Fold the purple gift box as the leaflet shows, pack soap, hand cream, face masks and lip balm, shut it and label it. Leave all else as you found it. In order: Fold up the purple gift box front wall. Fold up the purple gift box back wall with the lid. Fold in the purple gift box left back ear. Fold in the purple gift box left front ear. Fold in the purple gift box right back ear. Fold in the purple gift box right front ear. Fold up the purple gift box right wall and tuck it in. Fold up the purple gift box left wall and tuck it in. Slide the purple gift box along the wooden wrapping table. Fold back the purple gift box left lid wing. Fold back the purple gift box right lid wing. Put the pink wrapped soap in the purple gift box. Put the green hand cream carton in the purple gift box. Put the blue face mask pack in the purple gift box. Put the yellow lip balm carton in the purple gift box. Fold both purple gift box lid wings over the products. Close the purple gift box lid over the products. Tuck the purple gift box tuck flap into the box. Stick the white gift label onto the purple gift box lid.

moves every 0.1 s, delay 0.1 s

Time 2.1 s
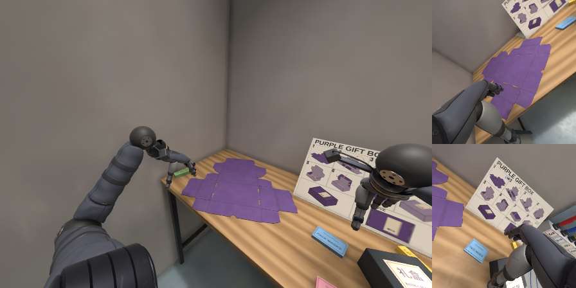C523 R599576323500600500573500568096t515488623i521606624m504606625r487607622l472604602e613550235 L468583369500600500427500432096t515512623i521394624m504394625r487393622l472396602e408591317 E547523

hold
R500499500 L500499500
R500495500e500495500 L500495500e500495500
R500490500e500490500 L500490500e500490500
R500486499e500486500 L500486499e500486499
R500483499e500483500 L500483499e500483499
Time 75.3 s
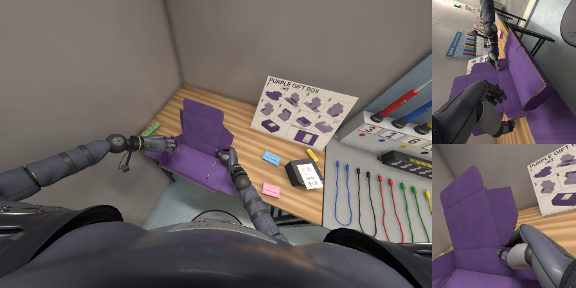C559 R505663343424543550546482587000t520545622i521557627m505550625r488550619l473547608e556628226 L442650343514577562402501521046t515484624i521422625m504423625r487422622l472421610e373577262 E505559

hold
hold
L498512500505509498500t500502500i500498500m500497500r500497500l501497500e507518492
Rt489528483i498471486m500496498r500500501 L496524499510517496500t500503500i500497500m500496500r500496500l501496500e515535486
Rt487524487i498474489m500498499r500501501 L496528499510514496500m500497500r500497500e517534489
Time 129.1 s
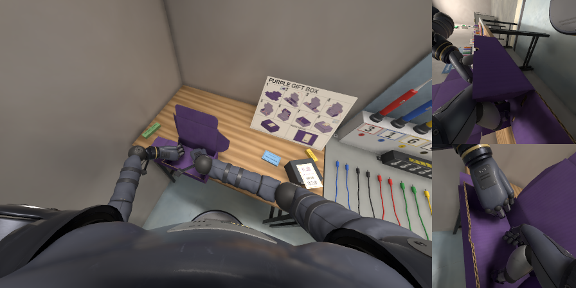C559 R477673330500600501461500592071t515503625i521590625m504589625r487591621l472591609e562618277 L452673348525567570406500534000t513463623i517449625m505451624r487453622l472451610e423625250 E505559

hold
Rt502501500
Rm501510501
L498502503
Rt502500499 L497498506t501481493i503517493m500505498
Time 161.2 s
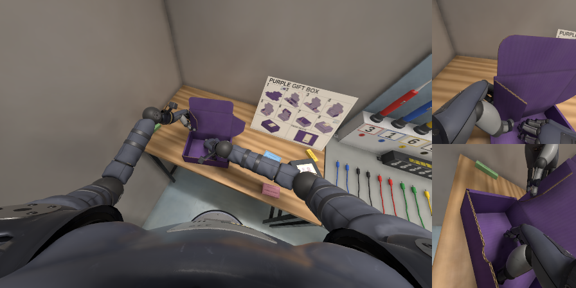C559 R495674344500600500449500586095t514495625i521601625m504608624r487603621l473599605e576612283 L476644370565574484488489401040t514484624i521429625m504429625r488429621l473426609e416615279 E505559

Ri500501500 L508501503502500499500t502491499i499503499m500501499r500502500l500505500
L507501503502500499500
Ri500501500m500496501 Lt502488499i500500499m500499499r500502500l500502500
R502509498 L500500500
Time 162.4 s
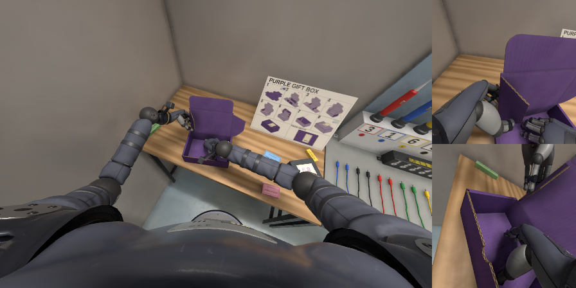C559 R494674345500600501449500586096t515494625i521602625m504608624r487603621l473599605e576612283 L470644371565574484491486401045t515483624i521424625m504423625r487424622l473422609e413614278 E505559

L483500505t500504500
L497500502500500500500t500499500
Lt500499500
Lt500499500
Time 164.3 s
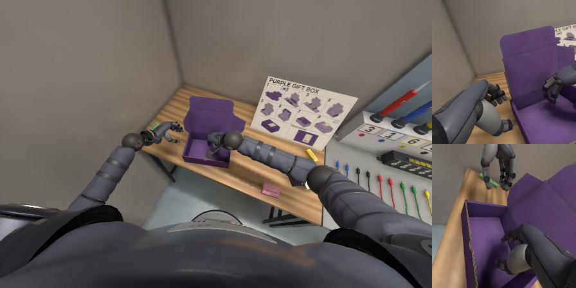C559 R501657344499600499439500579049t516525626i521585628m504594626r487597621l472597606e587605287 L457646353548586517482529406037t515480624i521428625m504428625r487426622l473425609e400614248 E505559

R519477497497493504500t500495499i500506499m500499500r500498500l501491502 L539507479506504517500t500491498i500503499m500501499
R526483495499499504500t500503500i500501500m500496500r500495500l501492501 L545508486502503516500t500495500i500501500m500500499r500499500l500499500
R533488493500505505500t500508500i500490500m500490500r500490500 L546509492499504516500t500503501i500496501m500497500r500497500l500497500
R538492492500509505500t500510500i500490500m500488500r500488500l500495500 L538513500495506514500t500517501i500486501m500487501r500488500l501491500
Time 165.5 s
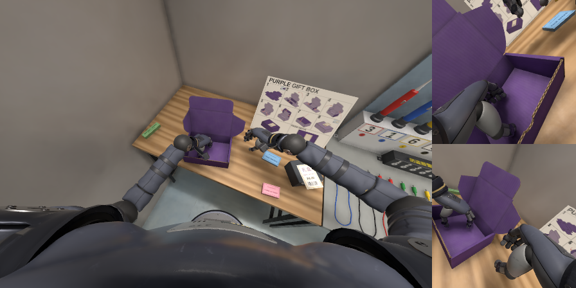C559 R542642342466594504474486596033t515524624i521572625m504573625r487575622l473577609e622593260 L488669346499600499441499419063t515492624i521414626m504414625r487414622l473412609e427624263 E505559

R509500530491524524500t499494501m500502501 L500515501500500500500l500494497
R508503535493518519500 L500511498m500494501
R506505543495512512500 Lm500492501
R502508549496506506500 Lm500491502
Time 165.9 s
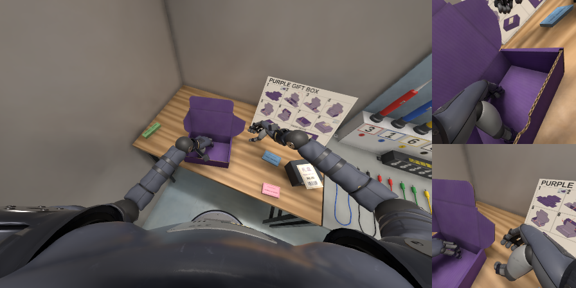C559 R545641356437578509511497599040t515520624i521574625m504574625r487575622l473577609e618598261 L488674347500600500440500420087t515505624i521401626m504406624r487400622l473401605e428624264 E505559

R497511549495502502500 Lm500490502l500501501
R486513536486501502500 Lm500489502l500501501
R477514521479500503500 Lt500501500m500487501l499500500
R484510510485500501500 Lm500486501l500499500
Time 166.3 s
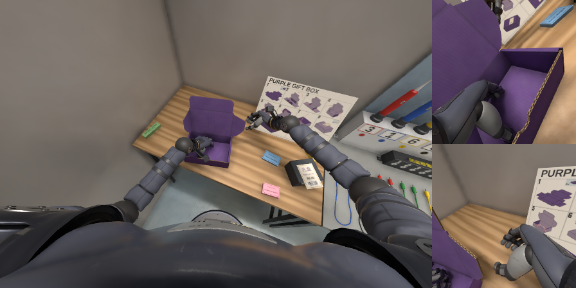C559 R543645374432574503516511598040t515519624i521574625m504574625r487575622l473577609e608599277 L488673347500600501440501420087t515505624i521401626m504407625r487400622l473401605e428624263 E505559

R495504503 Lm500485501
L500510499m500484501
Lm500483501
Lm500485500
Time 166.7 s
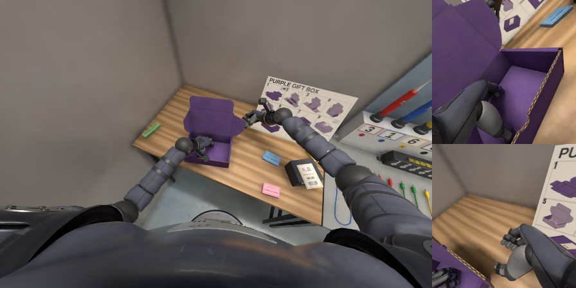C559 R539647376432573493516524596040t515519624i521574625m504574625r487575622l473577609e603598284 L488673347501600501440501420089t515506624i521401626m504403625r487400622l473400605e428624263 E505559

R499502503 Lt501500500
R499501501501500500500 Lt501498501m500494500
R496497489507501499500 Lt500493501i500503500m500503500
R491494476512503498500t500497500i500503500m500503500r500503500l500502500 Lt500486502i499506501m500508501
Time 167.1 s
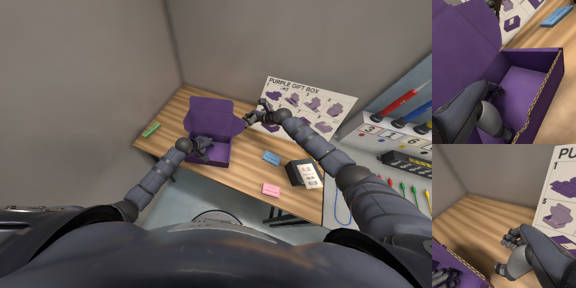C559 R538647375432573494516523596040t515519624i521574625m504574625r487575622l473577609e603598283 L489674347501600501440501420094t515506624i521401626m504394625r487400622l472400605e428624263 E505559

R486493471509506498500 Lt501477502i499510502m500510501
R483495474502509499500t501496500i500504500m500504500r500504500l500504500 Lt501477502
R477497484497506500500t501493500i500505500m500505500r500505500l500505500 L497510498t501482501i500507501
R470499494495501501500t501494501i500502500m500501500r500502500l500502500 Lt501489501i500505501
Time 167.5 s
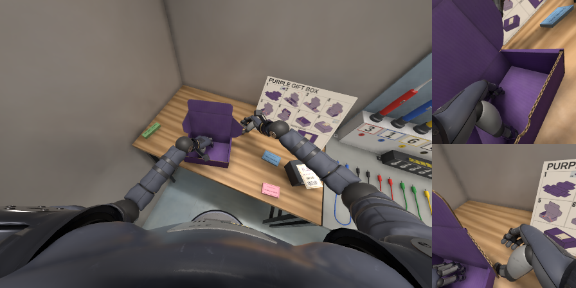C559 R533645365434575508525511596044t514518624i521577625m504578625r487578621l473580609e605605271 L488673348500600500440500420083t514499626i520405627m504398625r487400622l472400605e428624264 E505559

R469500501496496502500t503494501e486502514 L497511498t501496501i500502500m500503501
R471500504499493502500t504502501i500496500m500496500r500496500l500497500e488499515 Lt501500500i500500499
R477500505501495501500t503504500i500495500m500495500r500495500l500496500e489500511 Lt501503499i500498499
R483501505502497500500t503505500i500495500m500495500r500495500l500496500 Lt500505499i500497499m500501500
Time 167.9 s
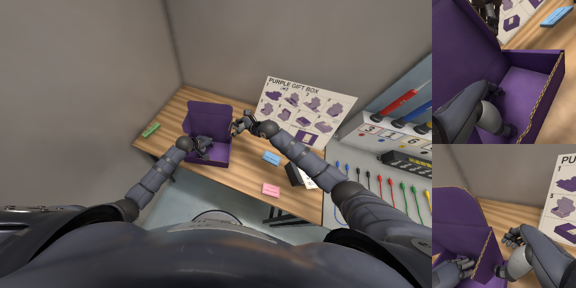C559 R521644363432574503521516596049t512515624i521579625m504578625r487579622l473581609e600606275 L488673347500600499439499420077t515495626i520407626m504401625r487400622l472400605e428624264 E505559

R487502505502499500500t502504500i500495500m500495500r500495500l500496500 Lt500505500
R490501505502500499500t502499500i500492500m500495500r500492500l500492500 Lt500506500i500498500
R492501505503500499500i500496500m500495500r500495500l500490500 Li500498500
R491501506503500500500i500493500m500491500r500492500l500493500 Lt501504499m500500501
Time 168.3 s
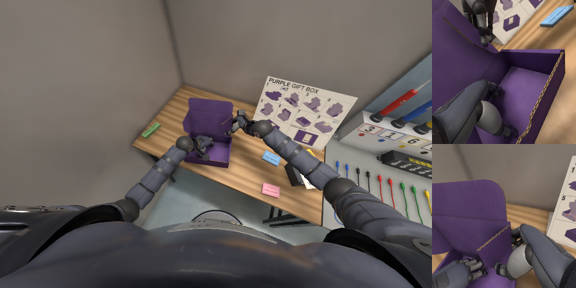C559 R516644364433574503519513597037t513519624i521571625m504572625r487572622l472575609e596607277 L488673347500600499440499420082t514499626i521403626m504401624r487400622l472400605e428624264 E505559

R492502506502500500500m500495500r500495500l500495500
R493502505502500499500i500495500m500495500r500495500l500495500 Lt501503499
R495501504i500495500m500496500r500496500l500495500
R498501502t502506500i500499500m500499500r500495500l500495500
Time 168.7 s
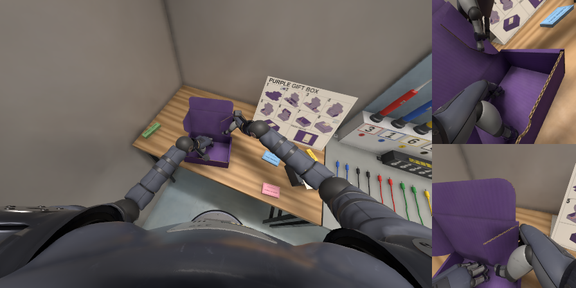C559 R513644366433574506518508598033t513516624i521564625m504564625r487564622l472566609e593608278 L489674347500600500440500420084t515501625i521402626m505401624r487400622l472400605e428624264 E505559

R503501500499501500500t503516498i500495498m500498498 Lt500503500
R506501498498501501500t503520496i500494497m500497498l500499500
R507500497497500501500t502513498i500498499m500500499r500502500l500503500 L497510497i500499500
R509500496497500500500t500501500i500505501m500506501r500508500l500509500
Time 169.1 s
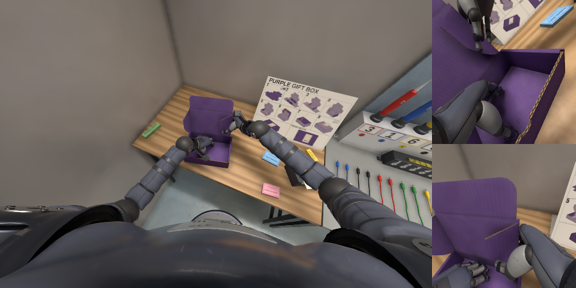C559 R514644365433574506519510598019t515527623i521561624m504561624r487560622l472561609e594608277 L489674347500600500440500420085t515502626i521402626m505400624r487400622l472400605e428624264 E505559

R514500496497502500500t499486502i500517501m500512501r500516500l500518500
R520501495497503500500t499493502i500509501m500508501r500508500l500508500
R529501496498504500500t500487501i500512500m500512500r500511500l500511499 Lt501501499i500501500m499501501
R536501498499505499500t500487500i500508500m500511500r500509500l500508499
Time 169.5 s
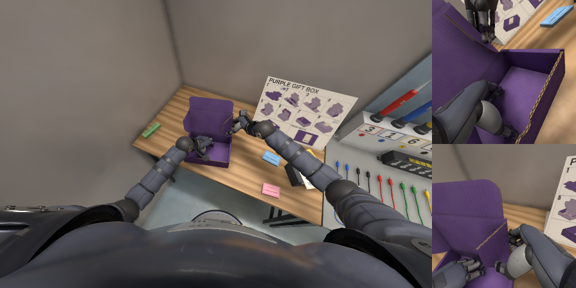C559 R520644363433574504521514597036t515521624i521573625m504571625r487573622l472576610e599607275 L489674347500600500440500420085t514501626i521402626m505401624r487400622l472400605e428624264 E505559

R524501500t500491500 Lt501500500
R507501500t500498500 Lt501501500
hold
R499501502 Lt501502500
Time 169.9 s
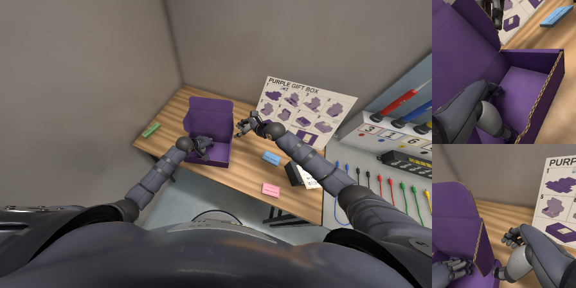C559 R530644362433574506525514596055t515511625i521581625m504581625r487581622l472583609e604606271 L488674347500600500439500420085t514502625i521402626m504401624r487400622l472400605e428624264 E505559

Li500499500
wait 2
Lm500500501
hold
R499501502 Lt501503499
hold
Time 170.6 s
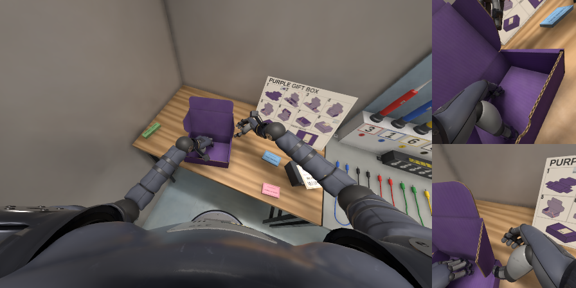C559 R530644362433574506525514596054t515512625i521581625m504581625r487581622l472583609e604606271 L489674347500600500439500420086t514502625i521401626m504401624r487400622l472400605e428624264 E505559

hold
hold
R521498494e519490492 L497509497
R541496486500498499500t500498500i500502500m500502500r500502500l501502500 L497508498
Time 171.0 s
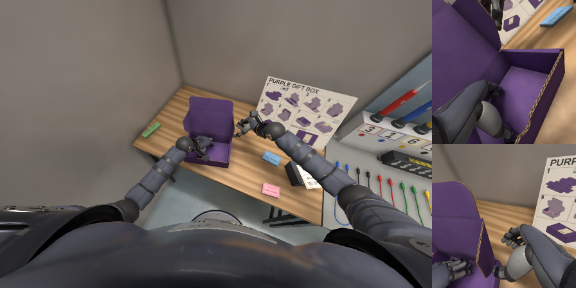C559 R530644362433574506525514596054t515512625i521581625m504581625r487581622l472583609e604606271 L489674347500600500439500420087t515503625i521401626m504400624r487400622l472400605e428624263 E505559

R543498477502492497500 L497507498
R533501471505485495500t500497500i500504500m500503500r500504500l500504500 L499506497
R523505466507477491500t500497500i500504500m500503500r500504500l500501501 L506506495498498501500
R516508463509472489500t500496500i500504500m500504500r500504500l500504500 L514506493498497501500
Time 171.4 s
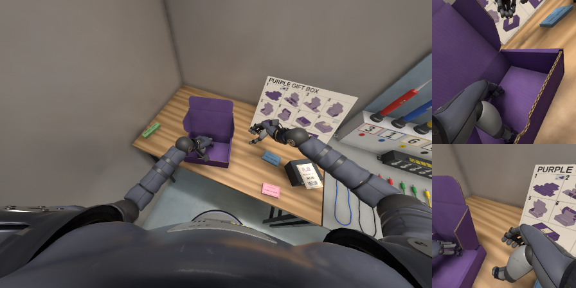C559 R547644351438578500510508599059t515510625i521584625m504584625r487585622l472587609e619596262 L489673347500600500440500420089t515504625i520401626m504400624r487400622l472400605e428624263 E505559

R514509460510470488500t500496500i500504500m500504500r500504500l501501500 L520506490497496501500e515503498
R516508459511470488500t500496500i500504500m500504500r500504500l500504499 L523505489497496501500e510501502
R516508459510469488500t500495500i500505500m500505500r500505500l500504499 L522506490498497501500e506500505
R514509459510469488500t500495500i500504500m500504500r500504500l500504499 L521506491498497501500e506500506
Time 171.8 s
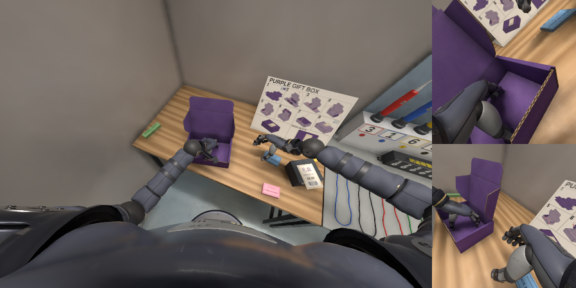C559 R555648332456589490466494594069t515505625i521589625m504589625r487590622l473591609e630582256 L497673344500600500445500416089t515505624i520401626m502401624r487400622l472400605e433625262 E505559

R512509458510469488500t500495500i500505500m500505500r500505500l500504498 L521505491497497501500e506499507
R513509457510469488500t500495500i500504500m500505500r500505500l500504498 L521505490497497500500e507499508
R514510457510469488500t500495500i500505500m500505500r500505500l499505498 L521506490497497500500e507499507
R514510457510469488500t500495500i500504500m500505500r500504500l499506497 L520506491498497501500e507499508
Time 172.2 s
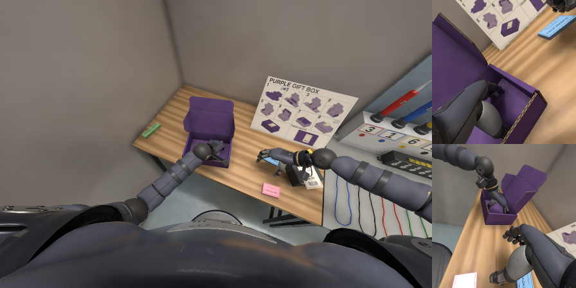C559 R562652313479597489426492567082t515498625i521595625m504595625r487596622l473593608e636574249 L506673341500600500450500414089t515505624i520401626m502401624r487400622l472400605e435625264 E505559

R513509458511469488500t500496500i500504500m500504500r500504500l499506497 L512506493498498501500e504499506
R512509461510471489500
R508506476506482493500
hold
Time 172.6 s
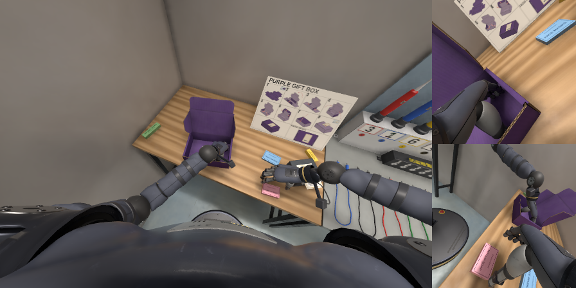C559 R568656296499600500404499528091t515493625i521600625m504600625r487600622l473597606e639568243 L510674340500600501452500412089t514504624i520401626m503400624r487400622l473400605e437625267 E505559

hold
R500500502499500500500
R500500501
hold
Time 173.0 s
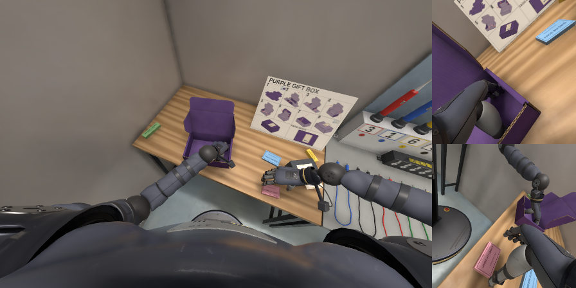C559 R568656295500600500403500526091t515494625i521600625m504600625r487601622l473597606e639567242 L510674340500600500452500412089t514504624i520401626m503400624r487400622l473400605e437625267 E505559

hold
hold
hold
R501500500
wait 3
L499501501497497498500t501489501i500507500m501504501r500504500l500503502
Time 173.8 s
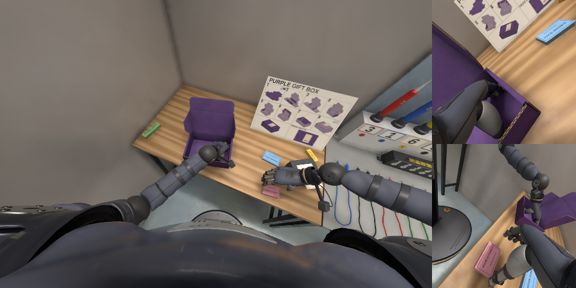C559 R569655295500600500404500526091t515494625i521600625m504600625r487601622l473597606e639567242 L510674340500600500452500412089t514504624i520401626m503400624r487400622l473400605e437625267 E505559

L498497504496495496500t501475501i500514501m501508501r500508500l500506503e497498506
L501495506496491495500t502460497i500521501m500513501e496497509
L504494507498486494500t503457491i500523499m500514500r500505500l500505502e502499506
L510496504498480492500t503466487i500524495m500519498r500506500l500506502e514503496
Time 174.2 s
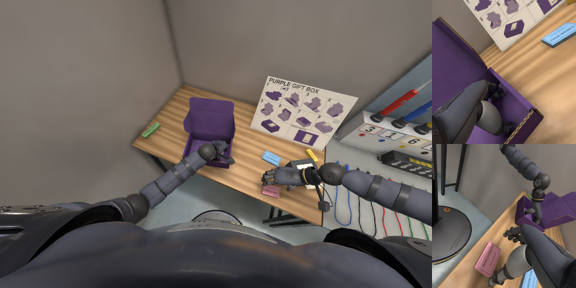C559 R569656295500600500404500526091t515494625i521600625m504600625r487601622l473597606e639567242 L510672341505600497459499409054t515480625i520415627m504408625r487407622l473406607e436624268 E505559

L516498501498477492500t499527502i501490499m500501500e521503495
L516499499498483495500e519502498
R500501500 L509499500t498535506e510501500
L502500501500499500500i500495500e503500500
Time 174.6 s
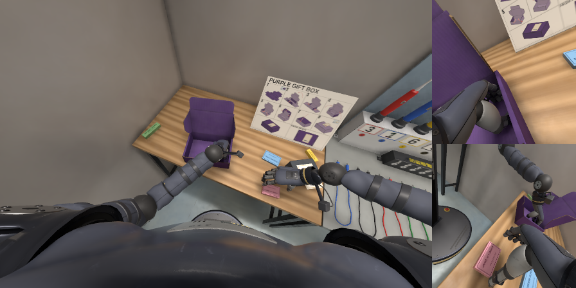C559 R568655295500600500404500526091t515494625i521600625m504600625r487601622l473597606e639567242 L516671342516599497486499401047t516480624i521419626m504416625r487413622l473411609e442625267 E505559

Le500499500
hold
L500500499
L504500499500499500500
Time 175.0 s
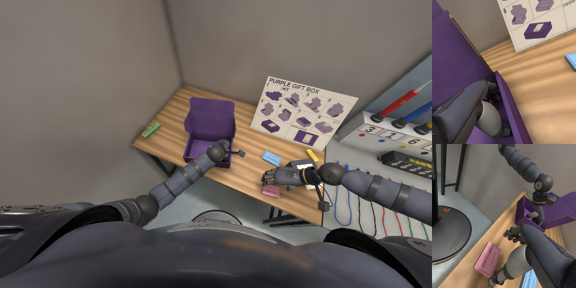C559 R569656295500600500404500526091t515494625i521600625m504600625r487601622l473598606e639567242 L517671342516599497487499401063t515492625i521414626m504414625r487413622l473411609e443625267 E505559

R500499498 L516499498500496499500
R500498496 L528499496501494499500
L529499496501495500500
L524499498500496500500e517497508
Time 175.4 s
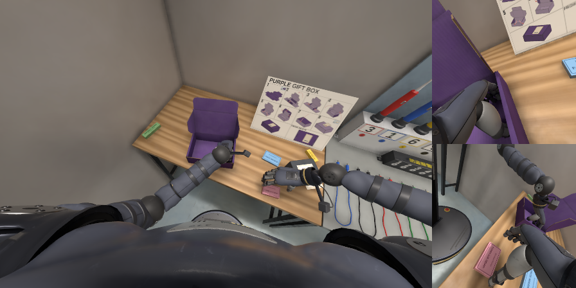C559 R569655294500600500404500526091t515494625i521600625m504600625r487601622l472598606e639566241 L524671341517598499493500400064t515492625i521414626m504414625r487413622l473411609e450626266 E505559

R500500499 L520500500500497500500e510495515
R499500500 L519501500500498500500e510494515
L520500499500498500500e511493515
L517499499500497500500e508493515
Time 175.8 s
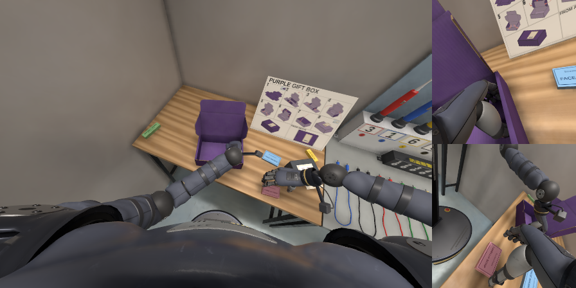C559 R569655294500600500404500526091t515494625i521600625m504600625r487601622l472598606e639566241 L533671341517599500497500400064t515492625i521414626m504414625r487413622l473411609e457624271 E505559

L502497499e495496512
L488496499e485500505
L488498499
L495500499
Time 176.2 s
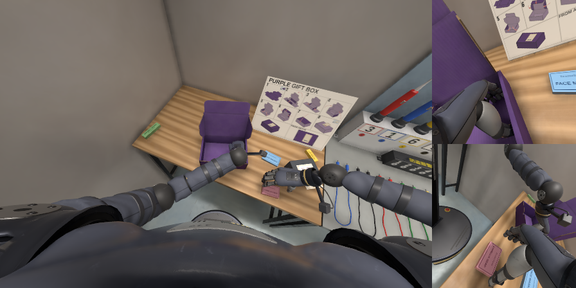C559 R568655294500600500404500526091t515494625i521600625m504600625r487601622l472598606e638566241 L534670340517599500500500400064t515492625i521414626m504414625r487413622l473411609e455622276 E505559

hold
hold
hold
hold
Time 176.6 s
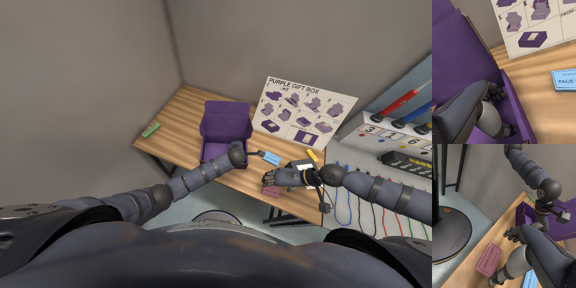C559 R568655294500600500404500526091t515494625i521600625m504600625r487601622l472598605e639566241 L534670340517599500500500400064t515492625i521414626m504414625r487413622l473411609e454622275 E505559

hold
hold
L500499500
R500499499
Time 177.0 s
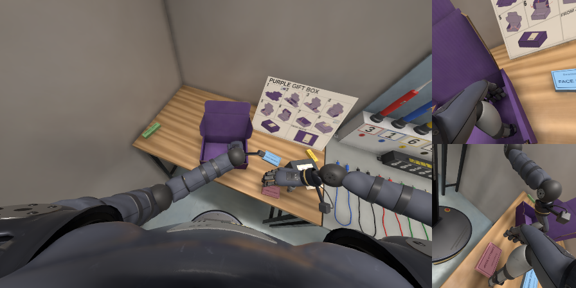C559 R569655294500600500404500526091t515494625i521600625m504600625r487601622l472599605e639566241 L534670340517598500500500400064t515492625i521414626m504414625r487413622l473411609e454622275 E505559

hold
L499500500
hold
R500501500 Lm500501500
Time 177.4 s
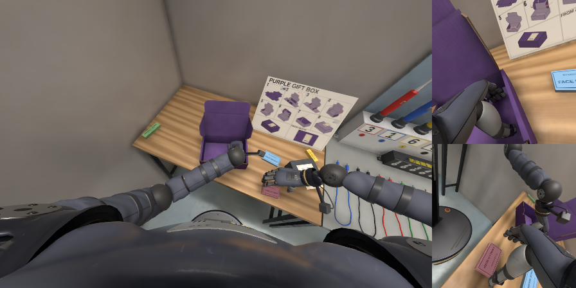C559 R568655293500600500404500526091t515494625i521600625m504600625r487601622l472599605e639566241 L534670340517599500500500400064t515492625i521414626m504414625r487413622l473411609e454622275 E505559

R500514499 L492491499t500499500r500504500l500504500
R501535498500498500500 L480478499501501501500t500494500i500503500m500502500r500506500l500505500
R500542499 L471468499503502503500t500497500m500504500r500503500l500503500
R500535500t500499500m500499500l500499501 L466463498506504506500t500496500i500504500m500505500r500504500l500504500
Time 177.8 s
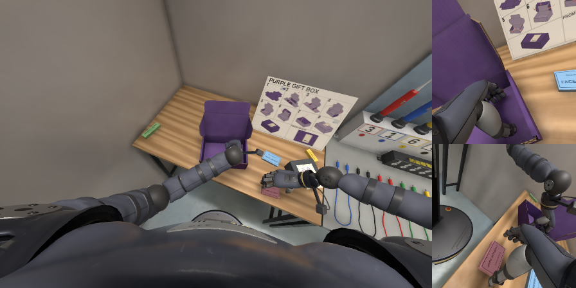C559 R569663293500600500403500525091t515494625i521600625m504600625r487601622l472599605e638570242 L529665340517599501500501400061t515491625i521415626m504415625r487416622l473415609e450623275 E505559

R500521500t500503500i500495500m500495500r500496500l500495502 L462466493508504507500t500496500i500504500m500505500r500505500l500504500e465498501
Rl500496502 L458473487507503507500i500505500m500505500l500504500
R500501499i500496500m500495500r500496500l500499501 L455481482506501506500t500496500i500505500m500504500
Ri500502500m500495500r500496500l500495502 L453487478505500505500t500499500i500501500m500501500
